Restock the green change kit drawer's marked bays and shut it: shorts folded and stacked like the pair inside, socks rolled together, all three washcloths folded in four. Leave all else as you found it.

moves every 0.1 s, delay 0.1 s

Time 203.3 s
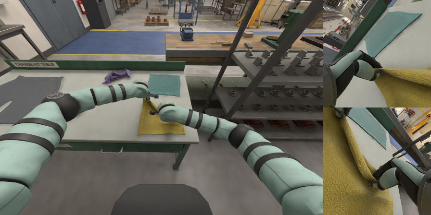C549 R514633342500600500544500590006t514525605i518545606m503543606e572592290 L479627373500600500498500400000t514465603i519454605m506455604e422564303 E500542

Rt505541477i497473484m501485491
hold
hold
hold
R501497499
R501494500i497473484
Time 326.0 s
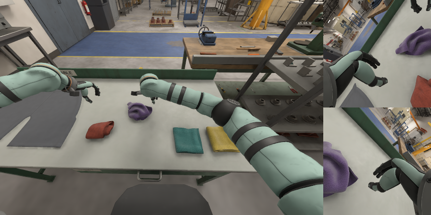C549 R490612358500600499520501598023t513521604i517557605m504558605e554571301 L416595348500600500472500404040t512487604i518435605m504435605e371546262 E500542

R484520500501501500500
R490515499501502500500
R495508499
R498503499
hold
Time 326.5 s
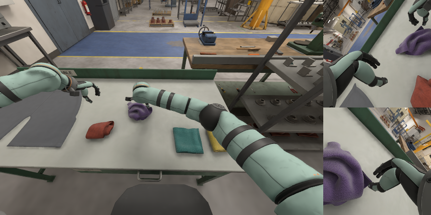C549 R483621359500600500523500597024t513521604i517558605m504558605e543574299 L416595348500600500472500404040t512487604i518435605m504435605e371546262 E500542

hold
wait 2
R501501499
R501504499
R501509499
R500514499
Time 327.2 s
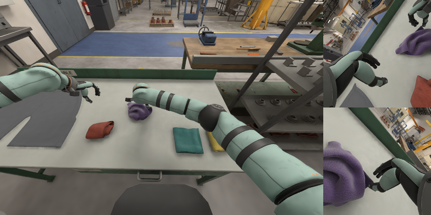C549 R482622359500600500523500597024t513521604i517558605m504558605e543575299 L416595348500600500472500404040t512487604i518435605m504435605e371546262 E500542

R500517499
R500516499
R500511499
R501506498
R501502498
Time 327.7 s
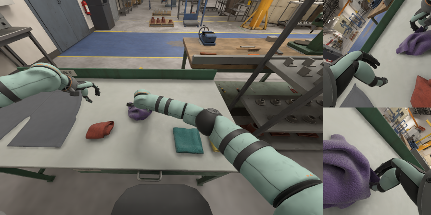C549 R482631359500600500523500597024t513521604i517558605m504558605e541578297 L416595348500600500472500404040t512487604i518435605m504435605e371546262 E500542

R501499499
hold
hold
Rt500502500i500497500m500497500
Rt500505500i500494500m500495500
Rm500495500
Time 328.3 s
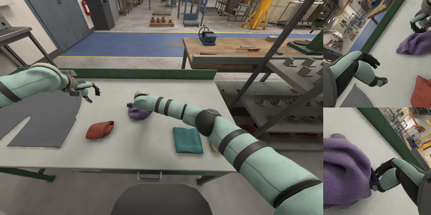C549 R482632359500600500523500597022t513522604i517556606m504556605e540578297 L416595348500600500472500404040t512487604i518435605m504435605e371546262 E500542

Rt500504500i500494500m500495500
Rt500504500i500494500m500495500
Rt500504500i500494500m500495500
Rt500504500i500494500m500495500
Rt500504500i500493500m500495500
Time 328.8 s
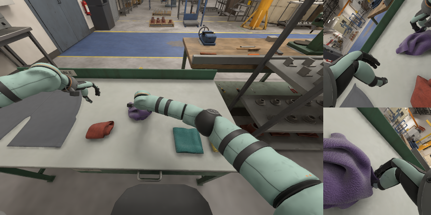C549 R482632359500600500523500597007t513528604i517547606m504548605e540578297 L416595348500600500472500404040t512487604i518435605m504435605e371546262 E500542

Rt500505500i500493499m500495500
Rt500505500i500493498m500494500
Rt500507500i500494498m500494500
Rt500504499i500496499
Rt502519493i498487494m500494496
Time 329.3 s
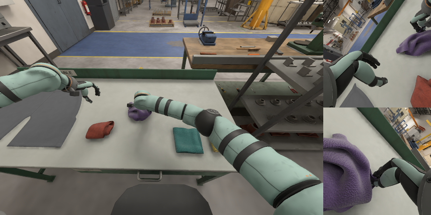C549 R482632359500600500523500597001t512529606i518543606m504542607e540578297 L416595348500600500472500404040t512487604i518435605m504435605e371546262 E500542

Rt505534483i496477488m501488492
Rt507543474i494473483m501485490
Ri494477485
hold
Ri495476484
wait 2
R503496499
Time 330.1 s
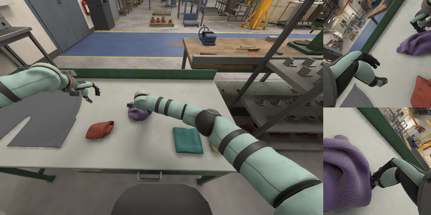C549 R482632359500600500523500597000t510531605i518538604m504541606e540578297 L416595348500600500472500404040t512487604i518435605m504435605e371546262 E500542

R505492498500499500500
R508487498500498500500
R510482498500498500500
R512477497500497500500e517491507
R513475497500496500500 Le501498502
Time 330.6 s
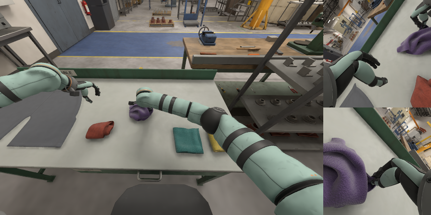C549 R485626359500600500520500598000t510531605i518538604m504541606e545577298 L416595348500600500472500404040t512487604i518435605m504435605e371546262 E500542

R512474497500496500500
R510473496501496500500
R509473495502496500500
R509473495502495500500
R508472494503495500500
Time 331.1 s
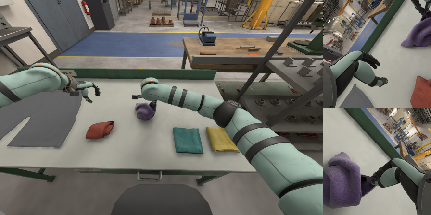C549 R491612357500600503512497599000t510531605i518538604m504541606e556573301 L416595348500600500472500404040t512487604i518435605m504435605e371545262 E500542

R507472494503495500500
R506475493503495499500
R505479494502496499500
R504485495501498500500
R502490497501499500500
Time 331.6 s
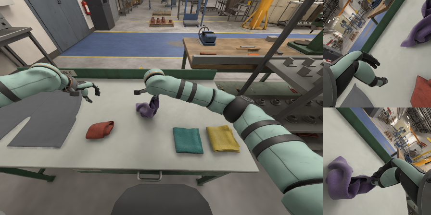C549 R493599354500600508503492600000t510531605i518538604m504541606e563568302 L416595348500600500472500404040t512487604i518435605m504435605e371545262 E500542

R501494498
hold
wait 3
R502496499
R502492499501499500500
R502486499502499500500
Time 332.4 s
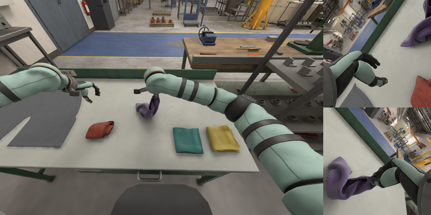C549 R494597354500600509503491600000t510531605i518538604m504541606e563567302 L416595348500600500472500404040t512487604i518435605m504435605e371545262 E500542

R502481498502500500500
R503477498503500500500
R503474498504500500500
R503472498503500500500
R504473499503500500500e502484503
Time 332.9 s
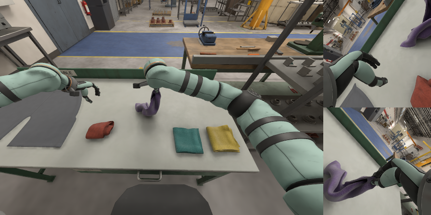C549 R495587354501599514502486599000t510531605i518538604m504541606e564562303 L416595348500600500472500404040t512487604i518435605m504435605e371545262 E500542

R503473499503500500500
R503473498503500500500
R504473498504500500500
R504473498504500500500
R503473498503500500500
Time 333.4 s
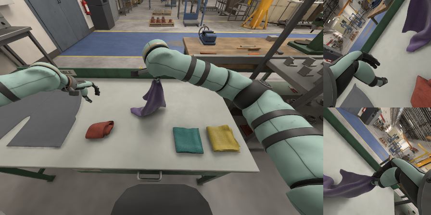C550 R496572354501598520502480598000t510531605i518538604m504541606e566554304 L416595348500600500472500404040t512487604i518435605m504435605e371545262 E500542

R503472498503500500500
R504473498504500500500
R503473498504500500500
R503473498503500500500
R503473498503500500500
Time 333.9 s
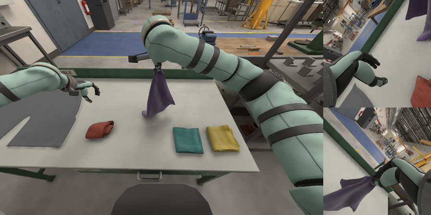C549 R497558354501596526502474596000t510531605i518538604m504541606e566546304 L416595348500600500472500404040t512487604i518435605m504435605e371545262 E500542

R504473498504500500500
R504473499504500500500
R503475499503500501500
R503480498503500501500
R502485498
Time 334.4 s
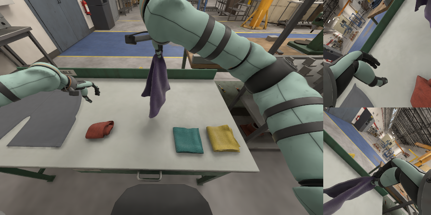C549 R498544354501595532502468595000t510531605i518538604m504541606e566538304 L416595348500600500472500404040t512487604i518435605m504435605e371545262 E500542

R502490498501500500500
hold
hold
hold
R501498499
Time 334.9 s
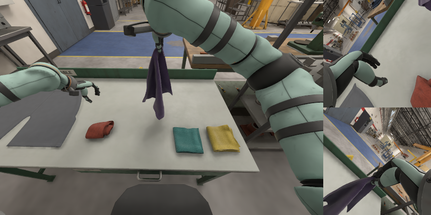C549 R499540354500594534502466594000t510531605i518538604m504541606e566536303 L416595348500600500472500404040t512487604i518435605m504435605e371545262 E500542

hold
hold
hold
hold
hold
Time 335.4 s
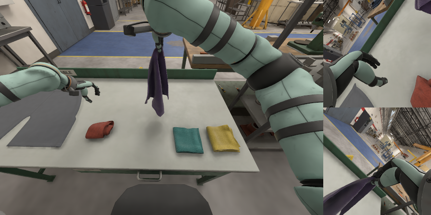C549 R499540354500594534502466594000t510531605i518538604m504541606e566536303 L416595348500600500472500404040t512487604i518435605m504435605e371545262 E500542

hold
hold
hold
hold
hold
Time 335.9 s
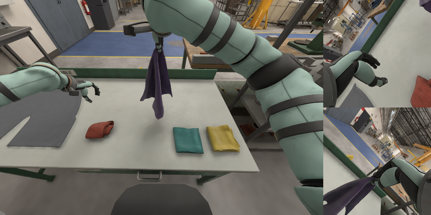C549 R499540354500594534502466594000t510531605i518538604m504541606e566536303 L416595348500600500472500404040t512487604i518435605m504435605e371545262 E500542

hold
hold
hold
hold
hold
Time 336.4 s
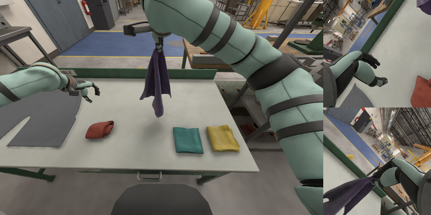C549 R499540354500594534502466594000t510531605i518538604m504541606e566536303 L416595348500600500472500404040t512487604i518435605m504435605e371545262 E500542

hold
hold
hold
hold
hold
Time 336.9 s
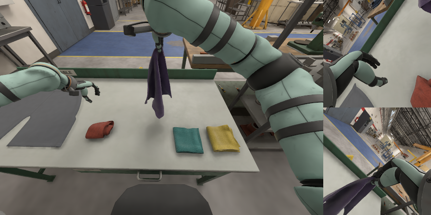C549 R499540354500594534502466594000t510531605i518538604m504541606e566536303 L416595348500600500472500404040t512487604i518435605m504435605e371545262 E500542

hold
hold
hold
hold
hold
